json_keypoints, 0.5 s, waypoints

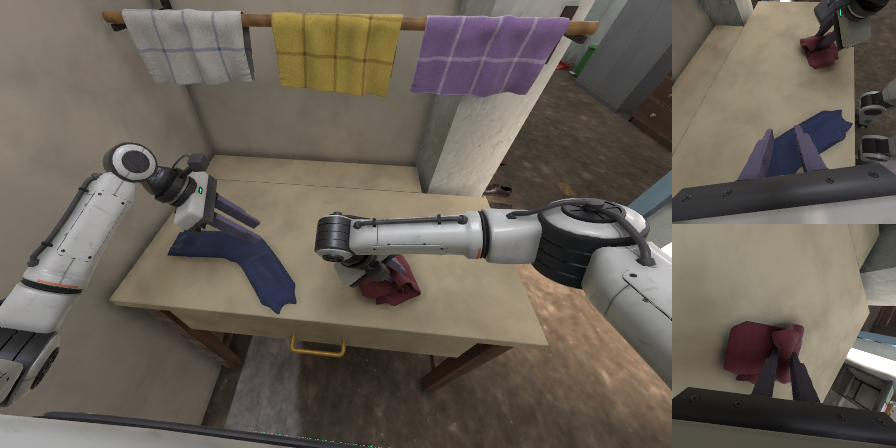R 467 -100 815, 29 -51 -81, 40 -70 59, 22. L 509 240 880, 19 -53 -83, -94 -33 0, 38. Base. Head 6 49. Camera 148 8 1339, 66 7 -75, 10 -100 0
{"right": {"points": [432.9, -37.9, 912.1, 458.8, -84.9, 802.7, 475.4, -114.2, 827.2]}, "left": {"points": [486.2, 303.9, 979.0, 481.6, 230.6, 879.8, 536.4, 250.0, 879.9]}, "base": [0.0, 0.0, 0.000], "head": [0.099, 0.850]}

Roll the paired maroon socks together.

{"right": {"points": [434.1, -40.1, 914.6, 456.1, -80.0, 799.3, 480.9, -123.7, 836.0]}, "left": {"points": [486.5, 304.1, 979.0, 481.9, 230.7, 879.7, 536.7, 250.2, 879.8]}, "base": [0.1, 0.0, 0.000]}
